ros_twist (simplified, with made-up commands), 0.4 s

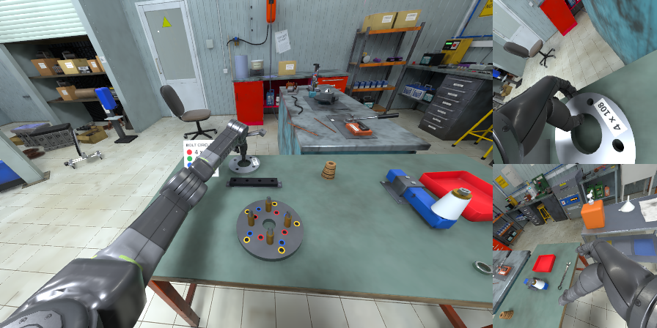R 299 -457 380, 73 41 -54, 39 -91 -15, 96, tips 15 -12 123, 21 106 124, 4 106 125, -13 107 122, -28 104 102. L 732 411 14, 0 0 -100, -86 -52 0, 36, tips 15 -23 124, 23 -75 125, 6 -74 125, -10 -40 63, -21 -39 57. Base. Head 29 29. Camera 140 42 465, 70 42 -58, 47 -88 -6

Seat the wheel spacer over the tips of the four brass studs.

right_twist: {linear: {x: 0.003, y: 0.001, z: 0.000}, angular: {x: 0.00, y: 0.00, z: 0.00}}
right_gripper: {position: 0.096}
right_thumb: {thumb_x: 0.000, thumb_y: 0.000, thumb_z: 0.000}
right_index: {index_x: 0.000, index_y: 0.000, index_z: 0.000}
right_middle: {middle_x: 0.000, middle_y: 0.000, middle_z: 0.000}
right_ring: {ring_x: 0.000, ring_y: 0.000, ring_z: 0.000}
right_little: {little_x: 0.000, little_y: 0.000, little_z: 0.000}
left_twist: {linear: {x: 0.000, y: -0.002, z: 0.033}, angular: {x: -0.06, y: 0.06, z: 0.00}}
left_gripper: {position: 0.021}
left_thumb: {thumb_x: 0.000, thumb_y: -0.004, thumb_z: -0.001}
left_index: {index_x: 0.002, index_y: 0.005, index_z: -0.001}
left_middle: {middle_x: 0.000, middle_y: 0.003, middle_z: -0.001}
left_ring: {ring_x: 0.000, ring_y: 0.000, ring_z: -0.009}
left_little: {little_x: -0.001, little_y: -0.002, little_z: -0.009}
cmd_vel: {linear: {x: 0.000, y: 0.000}, angular: {z: 0.000}}
head: {pan: 0.00, tilt: 0.00}
